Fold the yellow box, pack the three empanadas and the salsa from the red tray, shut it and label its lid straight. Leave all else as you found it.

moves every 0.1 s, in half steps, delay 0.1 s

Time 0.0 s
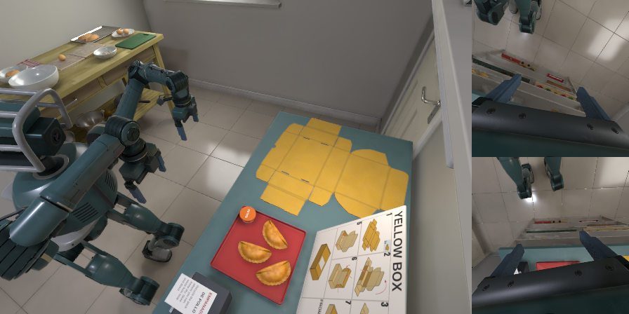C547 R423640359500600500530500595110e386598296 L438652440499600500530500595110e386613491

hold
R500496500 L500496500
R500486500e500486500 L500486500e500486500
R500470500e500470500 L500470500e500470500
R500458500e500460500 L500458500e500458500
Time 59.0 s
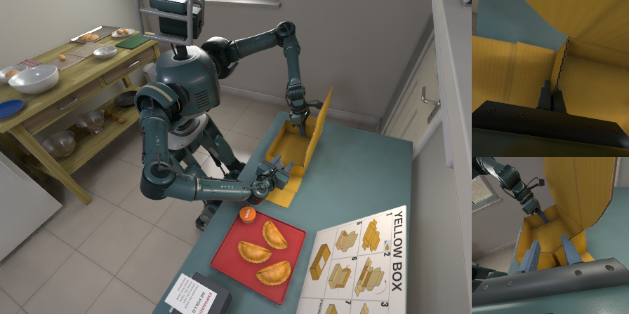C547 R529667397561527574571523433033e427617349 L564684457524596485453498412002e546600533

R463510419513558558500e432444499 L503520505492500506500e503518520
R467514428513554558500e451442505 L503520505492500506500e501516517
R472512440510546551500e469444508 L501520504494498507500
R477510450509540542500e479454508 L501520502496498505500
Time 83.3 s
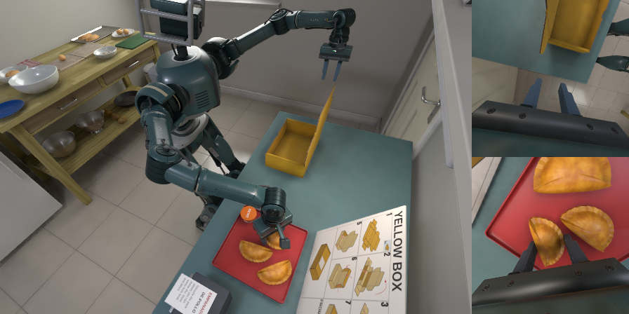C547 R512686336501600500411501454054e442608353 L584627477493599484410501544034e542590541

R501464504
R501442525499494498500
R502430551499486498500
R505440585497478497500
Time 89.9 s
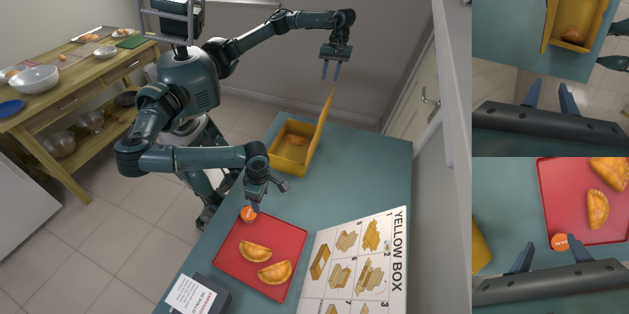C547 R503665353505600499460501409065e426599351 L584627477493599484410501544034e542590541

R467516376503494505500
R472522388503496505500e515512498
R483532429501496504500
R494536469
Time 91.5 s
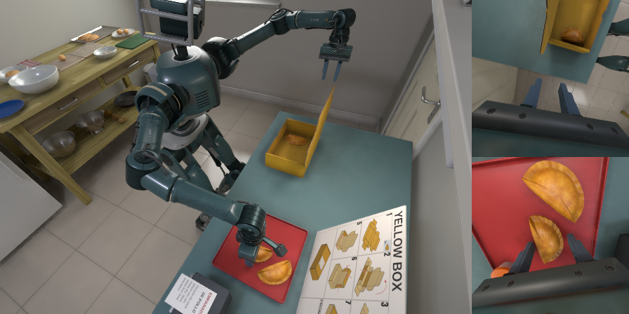C547 R496686323500600502463502407065e430610350 L585627477493599484410501544034e542590541

R500508500
hold
hold
R500504500
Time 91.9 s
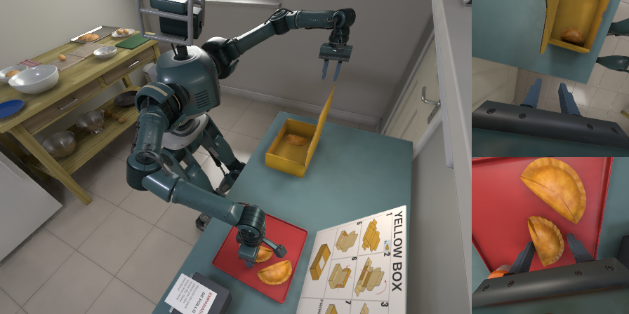C547 R496686323500600501463501407065e430610350 L584627477493599484410501544034e542590541

R500502500500500500497
hold
R500502500502500499497
hold
R500502500500500500497
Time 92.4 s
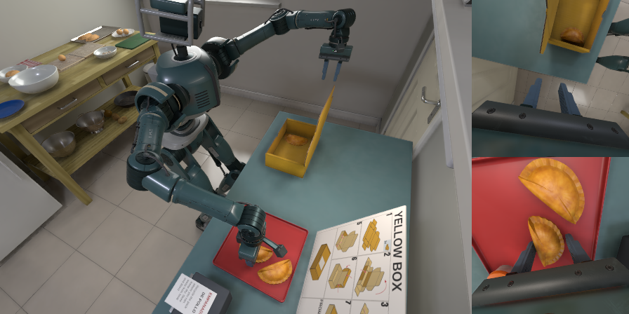C547 R496686323501600501463501407059e430610350 L584627477493599484410501544034e542590541

hold
R500502500500500500497
hold
hold
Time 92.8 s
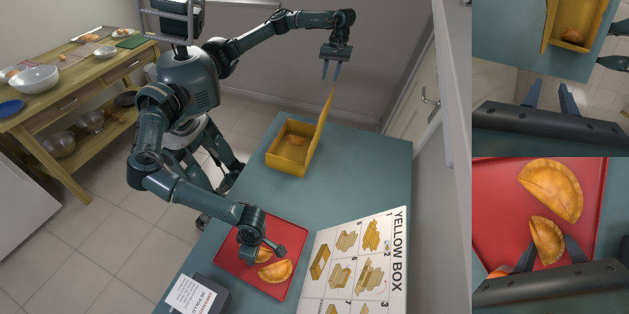C547 R496686323500600501463501407053e430610350 L585627477493599484410501544034e542590541

hold
R500500500
hold
R500496500
R500482500
R501464504
R506442523501500498500
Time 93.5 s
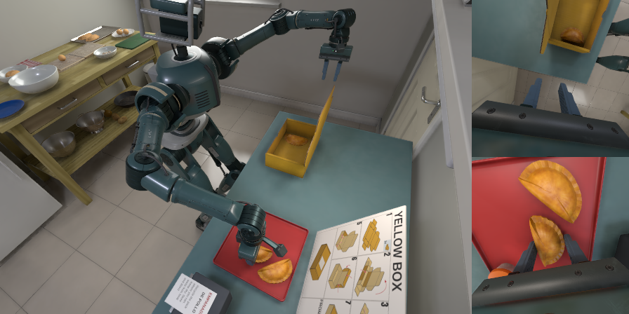C547 R496683323500600501463501407053e429609350 L585627477493599484410501544034e542590541

R511430547499502498500
R521442581499504498500e486466504
R529466610499504496500e494472505
R531478623497504495500e503478505
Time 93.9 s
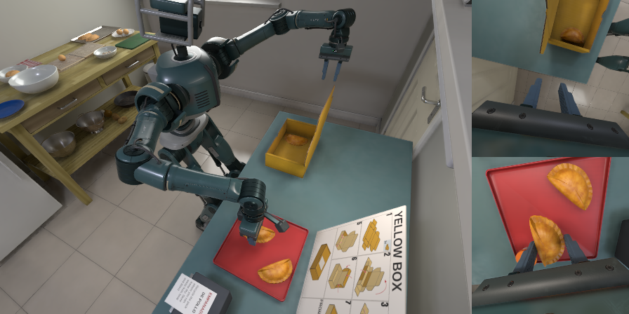C547 R501671339503600500461501408053e426602351 L585627477493599484410501544034e542590541

R531480623497506495500e515478506
R533478624500506494500e526476510
R531478623500506494500e536474512
R531478623497504495500e547472518
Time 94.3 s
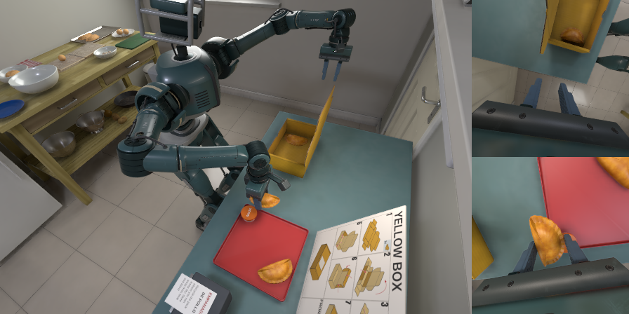C547 R507666366508600497457501410053e431597353 L585627477493599484410501544034e542590541

R534480622497504495500e558470523
R534480622499506496500e565468529
R536480621500506494500e571468537
R545486619499504496500e582472547
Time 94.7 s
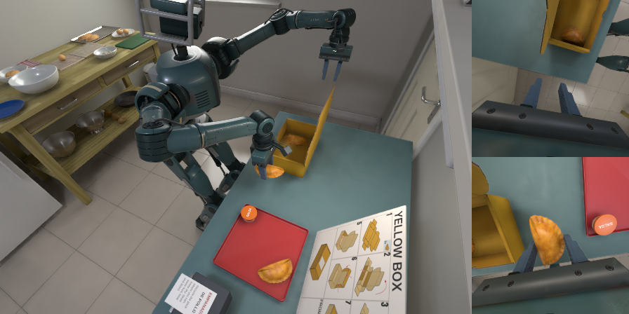C547 R515662392512599495454501411053e445590359 L585627477493599484410501544034e542590541

R554492615e592478558
R566498611501502498500
R574500604
R579502602
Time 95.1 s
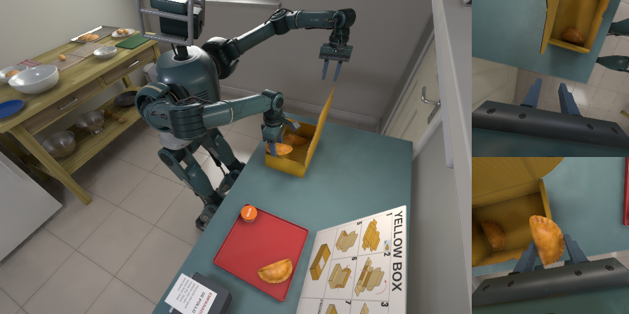C547 R529661416513599494452501412053e466587373 L585627477493599484410501544034e542590541

R576510597502500501500
R562538574503500505500
R544564544506500508500
R525562515507500506500
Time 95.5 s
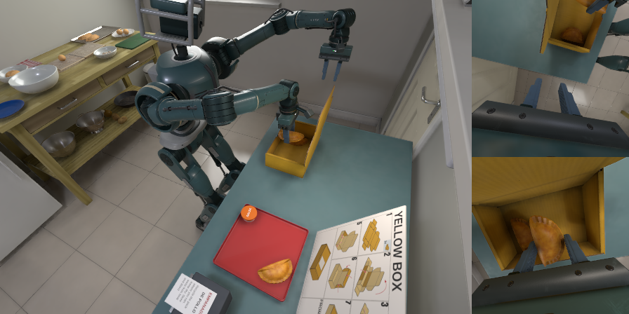C547 R542669433509600496452501412053e481595388 L585627477493599484410501544034e542590541

R511546499503500503500
R503522497501498502500
R501508498
R501500498500500500500
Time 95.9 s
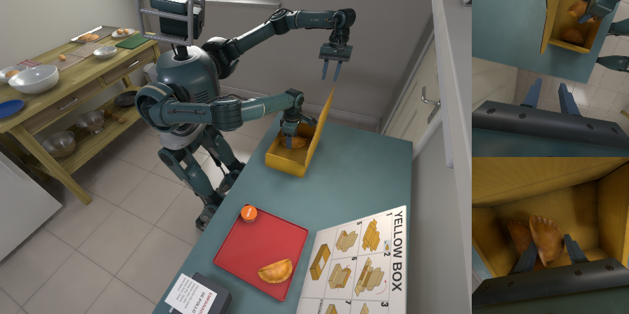C547 R543675433507600498453501412053e483599389 L585627477493599484410501544034e542590541

hold
R500502500
R500514500
R499530502501502502500
R499544502
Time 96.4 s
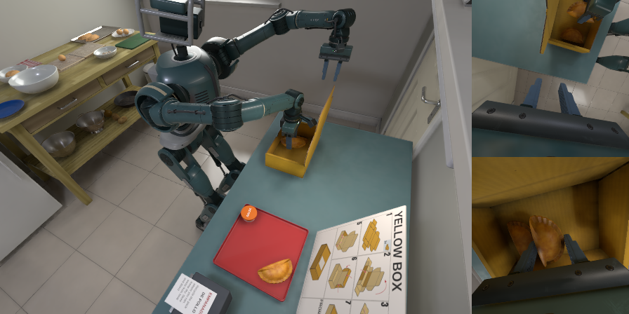C547 R543677433507600498453501412053e484601390 L585627477493599484410501544034e542590541

R499550502501500502500
R500536500
R500522500500500500506
hold
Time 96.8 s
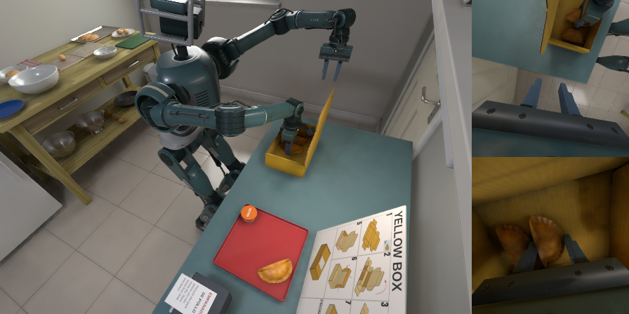C547 R543686433505600499452501412054e485605390 L585627477493599484410501544034e542590541

hold
R500500500
hold
hold
R498480499499500498500
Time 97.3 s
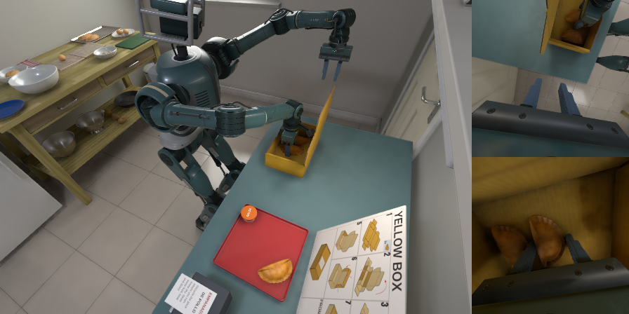C547 R543686433505600499452501412059e485606390 L585627477493599484410501544034e542590541

R496454501497500497500e492462500
R493418502495500494500
R488396499494500492503
R467408470494500492500
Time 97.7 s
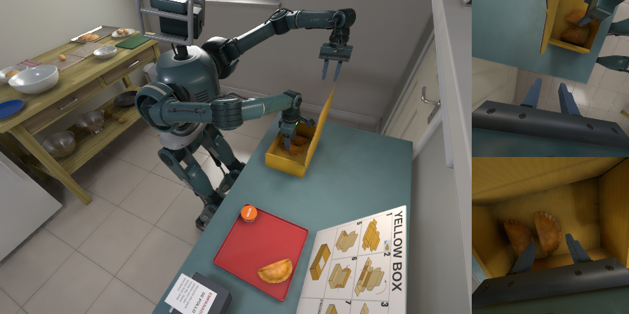C547 R542673434509600496452501412059e483598390 L585627477493599484410501544034e542590541

R445436438495500494500
R432466412
R427486400
R426496396e406494421
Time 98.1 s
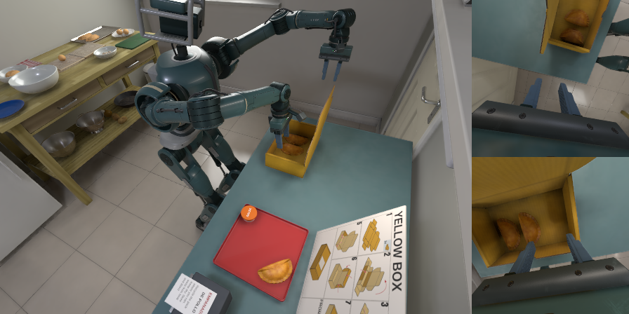C547 R528661417513599493452500412062e466587373 L585627477493599484410501544034e542590541

R431498393499496502500e405500431
R446502385499488502500
R463506377499480504500
R478508375500474506500
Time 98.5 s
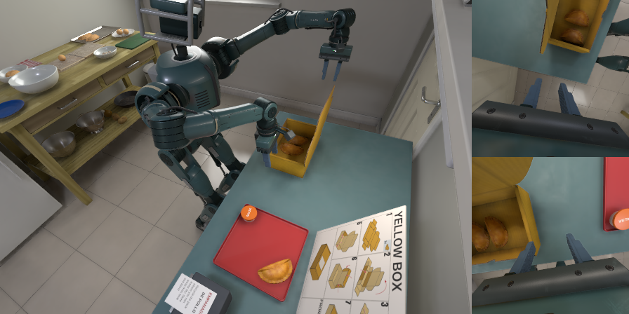C547 R516661392512599495460500409062e446590359 L584627477493599484410501544034e542590541

R488508374500470506500
R493510373500468506500e460526478
R493510373500468506500e471522485
R495508374500466506500e484524489
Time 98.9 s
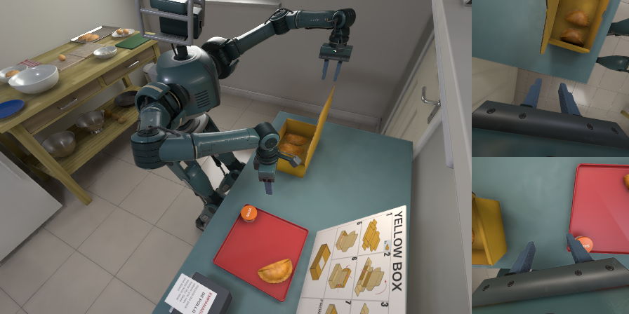C547 R514663365508600498481500402062e436596354 L584627477493599484410501544034e542590541

R493508373499466504500e494522492
R493508373499468504500
R493510373499468504500
R497510374500466506500
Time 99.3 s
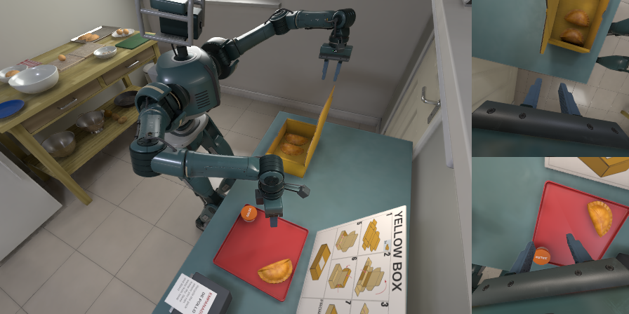C547 R512665337505600500505500400062e437602353 L584627477493599484410501544034e542590541

R495510378500468506500
R497510403499474504500
R500510429498480501500
R500510442498484501500
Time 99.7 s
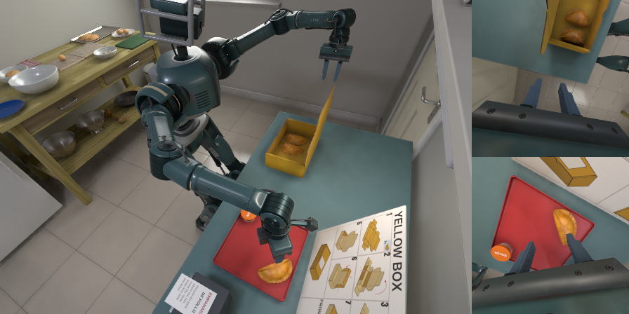C547 R511667315501600502525501403062e447607355 L585627477493599484410501544034e542590541

R499512446499484502500
R500524463499488502500
R500536479
R498528491
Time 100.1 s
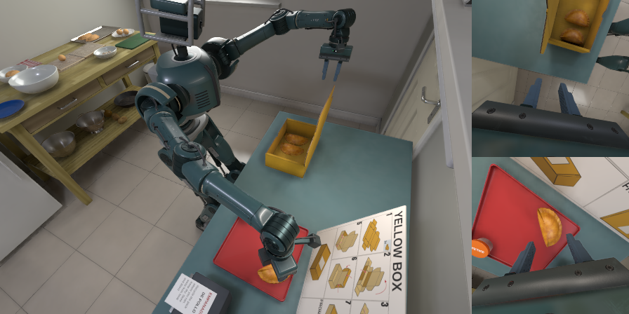C547 R510672307500600502532502405062e458614360 L585627477493599484410501544034e542590541

hold
hold
hold
R504522499500502500503
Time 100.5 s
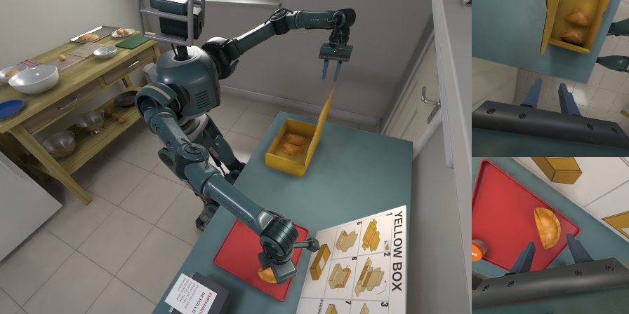C547 R510673307500600501532501405062e458615360 L585627477493599484410501544034e542590541

R506542500500506500500
R504552501
R500548500
R500536500
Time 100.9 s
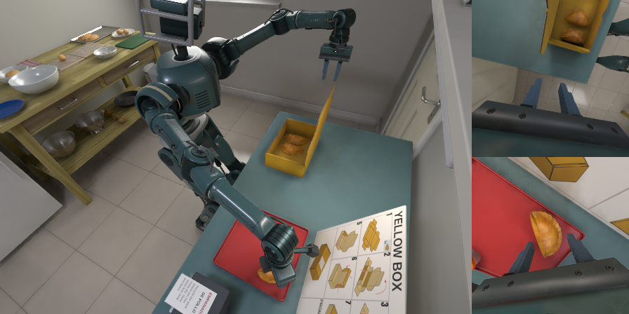C547 R511683307500600501530501405065e461621362 L585627477493599484410501544034e542590541

R502524501
R500516500
R500508500
hold
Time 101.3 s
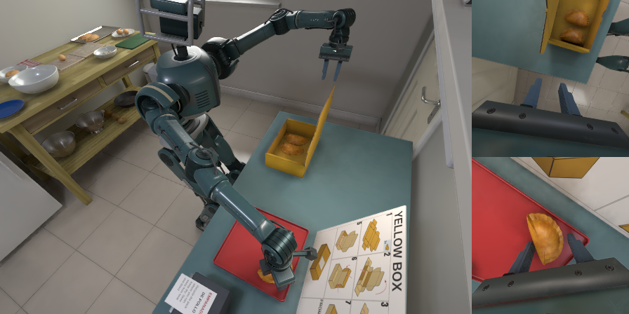C547 R511686307500600501530500405065e463623363 L584627477493599484410501544034e542590541

hold
R499508502
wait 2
R498504501
R497502503502500501497
hold
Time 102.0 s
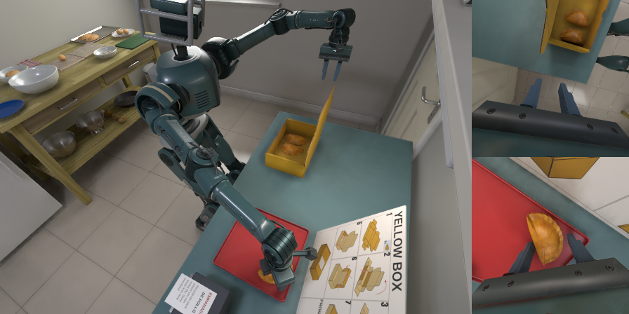C547 R511686307500600500530500405065e463623363 L584627477493599484410501544034e542590541

R498502501502500501497
hold
R499502502502500501497
hold
